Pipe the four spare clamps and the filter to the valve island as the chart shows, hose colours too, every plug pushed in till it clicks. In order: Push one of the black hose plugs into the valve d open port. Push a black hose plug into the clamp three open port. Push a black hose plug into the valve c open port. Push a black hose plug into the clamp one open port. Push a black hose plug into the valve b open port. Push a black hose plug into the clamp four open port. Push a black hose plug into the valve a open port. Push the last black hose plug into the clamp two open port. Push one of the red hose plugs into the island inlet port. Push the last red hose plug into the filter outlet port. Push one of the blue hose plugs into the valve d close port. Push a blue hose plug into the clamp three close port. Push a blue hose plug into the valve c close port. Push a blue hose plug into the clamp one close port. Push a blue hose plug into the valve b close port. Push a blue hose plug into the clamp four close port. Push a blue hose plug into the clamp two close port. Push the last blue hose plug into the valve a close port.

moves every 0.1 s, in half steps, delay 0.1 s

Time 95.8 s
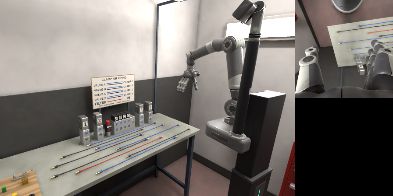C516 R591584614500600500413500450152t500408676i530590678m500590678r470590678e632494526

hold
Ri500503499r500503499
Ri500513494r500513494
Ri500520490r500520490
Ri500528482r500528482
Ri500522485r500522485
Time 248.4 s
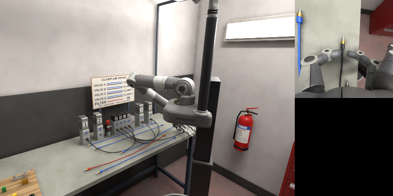C516 R584683606545586524565487425017t500479658i530625657m500519660r470625657e477562572

R500520500
R500510500
Rt500503501m500496501
Rt500503501m500495500
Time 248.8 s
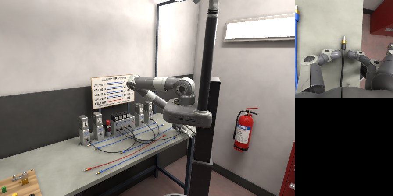C516 R584685606544586525565488425015t500480657i530625657m500518660r470625657e477564572

Rt500503501m500495500
Rt500503501m500495499
Rm500495500
Rt500502501m500495500
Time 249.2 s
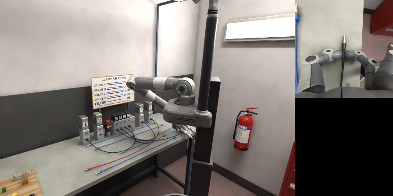C516 R584685606544586525565488425005t500484656i530625657m500512660r470625657e477564572

Rt500502501m500495500
Rt500503501m500495500
Rm500495500
Rt500503501m500494499
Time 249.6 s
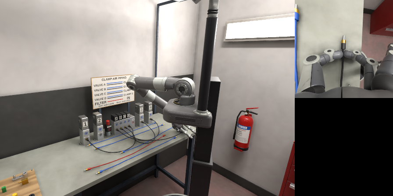C516 R584685606544586525565488425000t500485657i530625657m500509661r470625657e477564572

Rt500503499i500499501m500493496r500499501
R502506498t500511494i500494505m500480486r500496503
Rt500518489i500493506m500470476r500493506
Rt500520487i500493506m500468473r500493506
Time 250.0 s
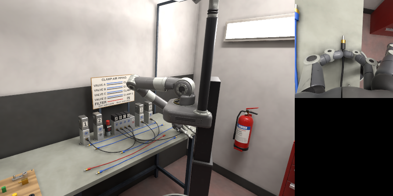C516 R584685606544586525565488425000t500486657i530621660m500507660r470621660e477564572

R502502498i500492506m500468473r500492506
R502494498i500492506r500492506
R500484500t500520487i500492506r500492506
R500466500i500492505m500469475r500492505e503462503
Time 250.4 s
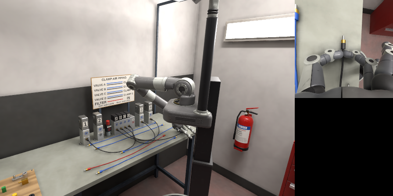C516 R584683606544586525565488425000t500486657i530612667m500507661r470612667e477563572

R500456500t500516490i500492505m500473480r500492505e506446507
R500456500t500513492i500492505m500477484r500492505e505448503
R502462500t500510494i500492505m500481488r500492505
R500478500i500491504m500482488r500492504
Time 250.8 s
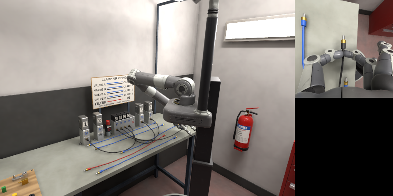C516 R584674606544586525565488425000t500486658i530603673m500508661r470603673e478552572

Rt500511494i500495503m500480487r500496502
Ri500497501m500481487
Ri500497501r500498500
Ri500498500r500498500
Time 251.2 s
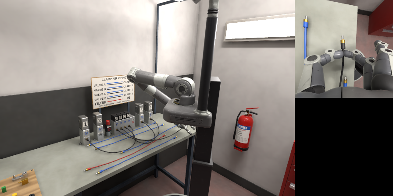C516 R584673606545586525565488425000t500487658i530596676m500508662r470598675e478551572

Ri500498501
Rt500510494r500498501
R494496501
R475482507500496500500
R450466513500492500500
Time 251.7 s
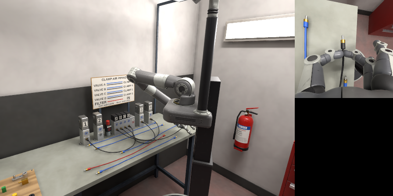C516 R583672606544586525565488425000t500487658i530595677m500508662r470595676e478548570

R425456514500488500500
R410454511498484498500t500511494m500480486
R400460503496482499500
R396470493496478501500t500513492m500477483
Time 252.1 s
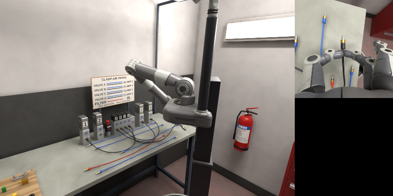C516 R565662609542586528573487433000t500487658i530595677m500508662r470595676e478527557

R393484480496474501500t500515490m500474480
R395494467498474498500t500517489m500471477
R397500457498474498500i500499500m500472478r500499500
R402500451498472498500t500514492i500497501m500476483r500495502
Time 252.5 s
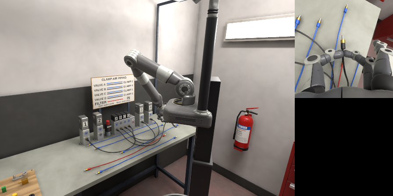C516 R541659604536587534585485449000t500487658i530594677m500507662r470595676e477517538

R405502447500470498500t500511494i500497501m500481487
R406502442502470498500i500499500r500499501
R406500440502470498500r500502499
R404500445502470498500i500502499
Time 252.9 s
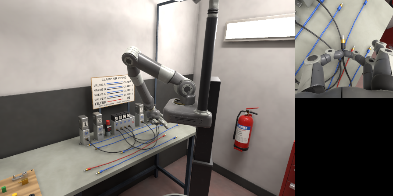C516 R519659591529586541594483470000t500487658i530592677m500508662r470591678e478514515

R403502447502470498500r500502499
R405502447503470495500t500512493m500479485r500502499
R401500447503470497500t500514492m500476483
R399500450503470497500t500516490i500501500m500473480
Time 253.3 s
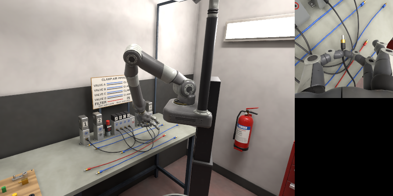C516 R497659579521585549598480492000t500487658i530593677m500508662r470594677e482511501

R400500454503470497500t500518488m500470476
R401500456504472499500t500519486m500467472
R399502456504472499500t500521485m500464469
R397502457502470500500
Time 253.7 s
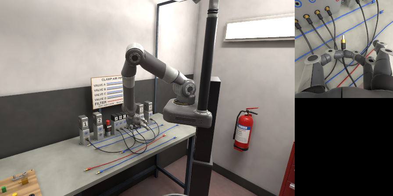C516 R475659569511583555597478513000t500488658i530594677m500508663r470594676e484511496

R398500460502470500500e502510481
R398500460502472500500e498514482
R398502460504472499500
R396506461504470499500
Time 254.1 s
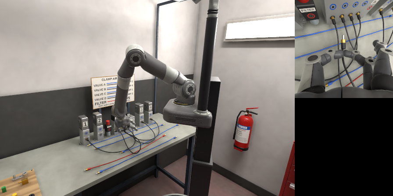C516 R451659560500582558591476534000t500487658i530594677m500508663r470594676e483514493

R396514463502472500500
R402522470502474500500
R416540487500478502500t500522485
R434554506500486502500
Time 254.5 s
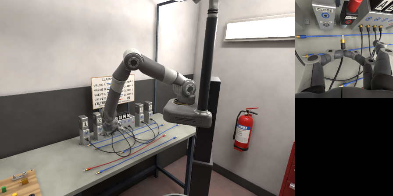C516 R428663552489580559582474551000t500487658i530594677m500507663r470594676e478522494

R458552515
R477540519t500522484
R492520512498498502500
Rm500464468
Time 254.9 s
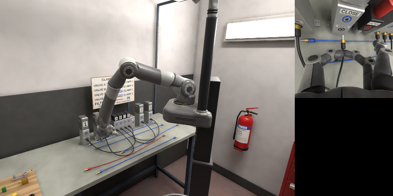C516 R420673555486580558580474555000t500488658i530594677m500508663r470594676e473531497

Rt500520486m500466471r500499500
Rt500517488i500496501m500470476r500496502
Rt500514491i500494502m500474481r500493503
Rt500511493m500479485r500495502
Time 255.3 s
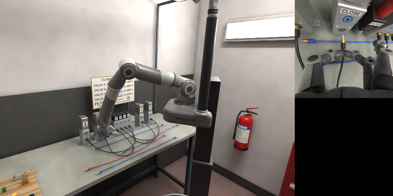C516 R420673555486580558579474555000t500488658i530592677m500508663r470592677e473531496

Ri500499500r500499500
Ri500503499m500479485r500503499
Rr500505498
Ri500504499
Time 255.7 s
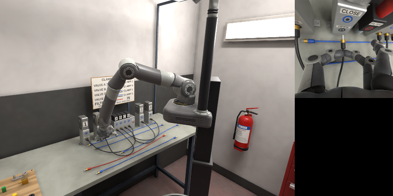C516 R420673555485580558579475555000t500488659i530591678m500508663r470591678e473531496

hold
Ri500502499r500502499
R497500505497500497500
R491500508495502495500
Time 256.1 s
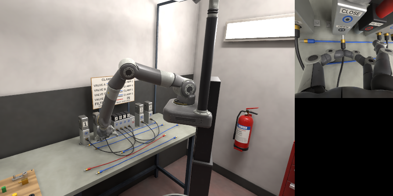C516 R420674555486581558579474555000t500488659i530594677m500508663r470594677e473531498

R488500511493502495500t500512492m500477484
R490500508493502495500t500511493m500479485
R491498508495502497500
R488498513498502498500
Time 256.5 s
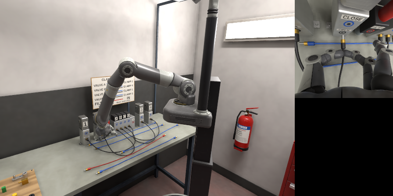C516 R418674557490583554579474555000t500488659i530594676m500508663r470594676e471530507

R488500513
R491500514498504500500
R490498512500506500500
R490498519500506500500t500513491m500476482
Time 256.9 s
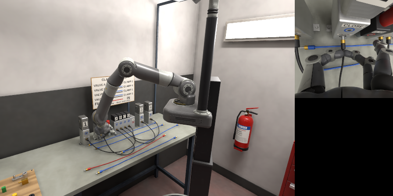C516 R416674560492584553580474554000t500488658i530594676m500508663r470594676e470531511

R489500525500504500500t500515490m500473479
R491500526t500517488m500470476e497508507
R491498526t500519487m500467473e497508505
R489498525502502502500t500521485m500465470
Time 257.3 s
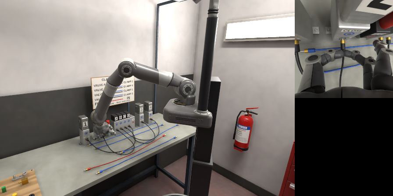C516 R414674561493584553581474552000t500488658i530594676m500508663r470594676e470532512

R492500520t500522484m500464468
R494500518
R495500513
R498500509
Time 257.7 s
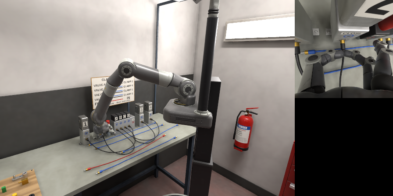C516 R414673561493584554582474552000t500488658i530594676m500508663r470594676e470532512

R500500502
R503500497
R503500497
hold
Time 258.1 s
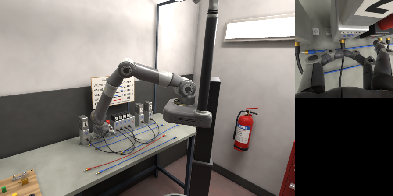C516 R414673561493584554582474551000t500488658i530594676m500508663r470594676e470531511

Rt500519487i500498501m500468474r500498501
R502500498t500516490i500493503m500472479r500493503
Rt500513492m500477483
Rt500511493i500497501m500479485r500497501
R502502500t500509494i500504498m500482487r500504498
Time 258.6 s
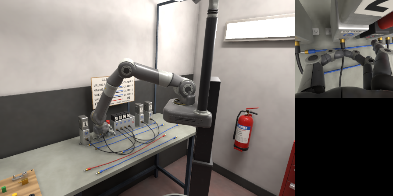C516 R414673561493584554582474551000t500488659i530589679m500508663r470588679e470531511

Rt500501497i500517492m500494493r500519491
R502500500t500494499i500530483m500507496r500523488
Rt500492500i500522488m500511497r500528483
Rt500491500i500516489m500512498
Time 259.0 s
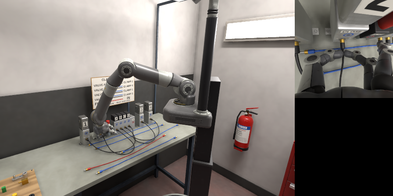C516 R415674561493584554582474551005t500484658i530614666m500512660r470611667e470532511

Rt500495500i500511491m500508500r500513490
Rm500503500r500506494
Rr500504497
Rm500499500
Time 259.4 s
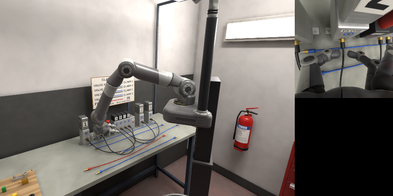C516 R415673561493584554582474551018t500479657i530624658m500520660r470624657e470531511

hold
hold
hold
R501490494
R503476485
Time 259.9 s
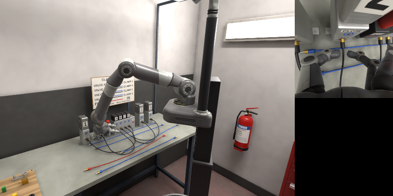C516 R415673561493584554582474551017t500478657i530624657m500519660r470625657e471531510

R513460473
R524446460
R552448466500508500500
R590462489498522500500e530442496
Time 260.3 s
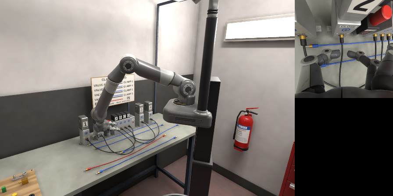C516 R419664554493584554582475551017t500478657i530624657m500519660r470625657e476520506

R611480513498532502500e524452507
R617494530498536502500e518468506
R618504536498538502500
R619504538500540502500
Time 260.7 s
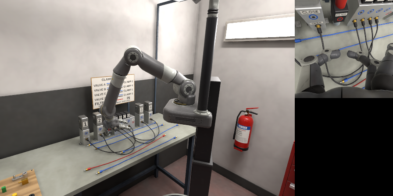C516 R443660557503585553593478530017t500478657i530624657m500519660r470625657e481511506

R619504538500540502500e505484523
R619504538498538502500e505484532
R619506540498538502500
R618504536500540502500
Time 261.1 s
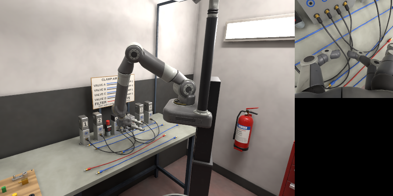C516 R470661565516585550598481501017t500478657i530624657m500519660r470625657e482508510

R618502536500538502500
R619504538500538502500
R619504538500538502500
R616504537502538502500
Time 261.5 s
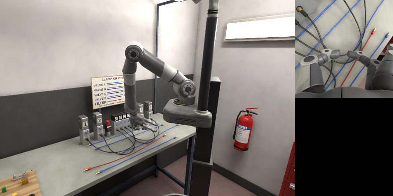C516 R497662573528586543595484472017t500478657i530624657m500519660r470625657e481508515

R616508535502538502500
R616514535500538502500
R606524535500534502500
R588536530502528502500
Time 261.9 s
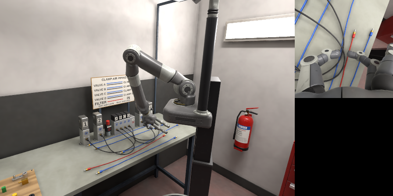C516 R523665581537586535583486445017t500479657i530624657m500519660r470625657e476517524

R566538521502520502500
R546534513502514500500
R526522507500508500500
R511510504
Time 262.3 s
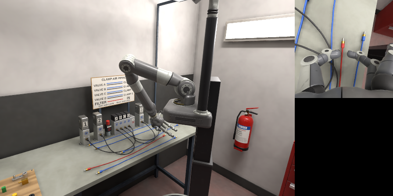C516 R537673585541586530574488434017t500479657i530624657m500519660r470625657e470530529

hold
hold
R498502498
R498522500500502500500
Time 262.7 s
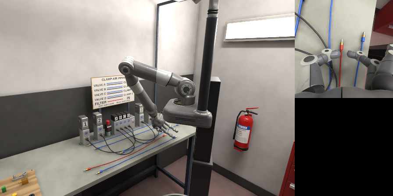C516 R537673585541586530574488434017t500479657i530624657m500519660r470625657e470530529

R500540500500504500500
R500544500
R500540500500502500500
R500530500
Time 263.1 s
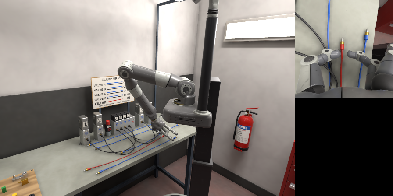C516 R537682585542586529572487432017t500479657i530624657m500519660r470625657e467540530

R500520500
R500518500t500504501m500496500
Rt500504501
Rm500496500
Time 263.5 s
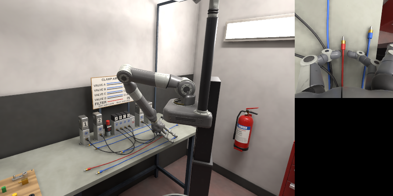C516 R537684586540586530572490431014t500480656i530624657m500517660r470625657e466543528

Rt500504501m500496500
Rt500499501m500496500
Rm500496500
Rm500496500
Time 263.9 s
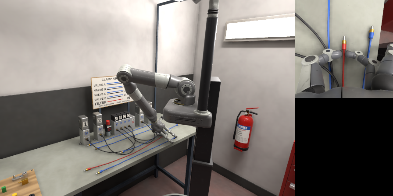C516 R537684586540587530572491431008t500481657i530624657m500513660r470625657e466543528

Rm500496500
Rm500496501
Rm500496501
Rm500495500
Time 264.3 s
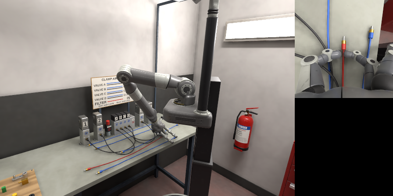C516 R537684586540586530572491431004t500480656i530624657m500508660r470625657e466543528

Rm500498500
R502510498t500506499i500498502m500492495r500498502
R502502498t500514495i500493506m500482487r500495504
R503490497t500521490m500473478r500493506
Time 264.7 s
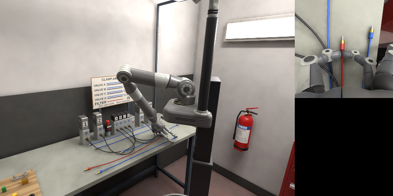C516 R537684586540587530572491431000t500481656i530624658m500503659r470624657e467542528

R503474497t500522488i500492506m500472476r500492506
R502460498t500522487i500492506m500471475r500492506
R502454500t500522486i500492506m500469474r500492506
R502460502i500492505r500492505
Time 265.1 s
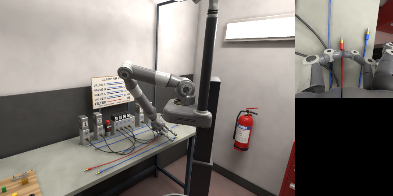C516 R537677585541586529572488432000t500485658i530614665m500504660r470615665e470532530

R502478500t500522485i500492505m500468473r500492505
Rt500523484i500492505r500492505
Ri500492505r500492505
Ri500492504r500492505
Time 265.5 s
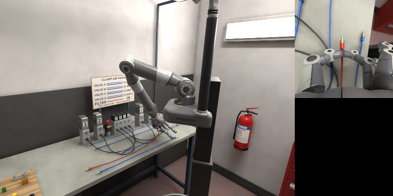C516 R537673585542586529572488432000t500485659i530605672m500504661r470606671e471528531

Rm500468471r500493503
hold
R496498501500498500500i500496502r500497501
R483482508500488498500r500497501
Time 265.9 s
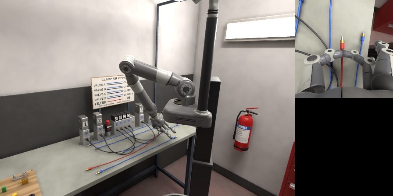C516 R537673585542586529572488432000t500485659i530598675m500504661r470597675e471528531

R468464513501474496500
R452454516501462496500
R443452520501454494500
R439460523503452493500
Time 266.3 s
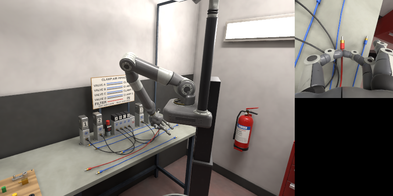C516 R529665589537585538586485450000t500485659i530595677m500504661r470595676e474521518

R439472523503450495500
R441486521505450495500
R443494518507450494500t500523483
R443498518505450497500e508604376
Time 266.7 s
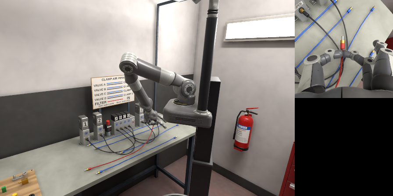C516 R515659594524583551597481485000t500485659i530595677m500504661r470595676e474531494

R443500518505450497500e515610390
R443500520507450496500e524622401
R441500521508450498500e528626412
R441500519508448500500
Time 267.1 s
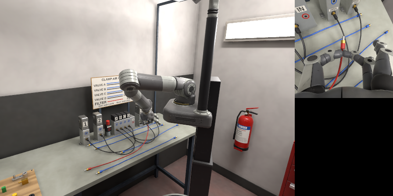C516 R502659598505580560595477522000t500486659i530595677m500504661r470595676e479555473

R441502523508450500500
R439512529506454501500
R440526533506460501500
R456534532504476501500
